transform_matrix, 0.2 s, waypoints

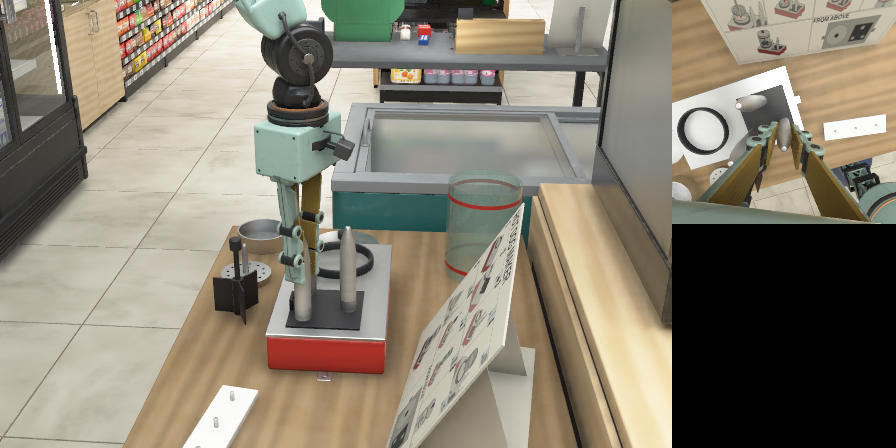R 329 -614 173, 0 0 -100, -90 44 0, 26. Camera -834 -767 774, 91 8 -41, 8 -100 -1
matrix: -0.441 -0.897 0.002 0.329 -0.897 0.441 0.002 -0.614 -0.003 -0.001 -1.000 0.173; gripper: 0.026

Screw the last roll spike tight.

matrix: -0.900 -0.436 0.003 0.329 -0.436 0.900 0.000 -0.614 -0.003 -0.001 -1.000 0.174; gripper: 0.000
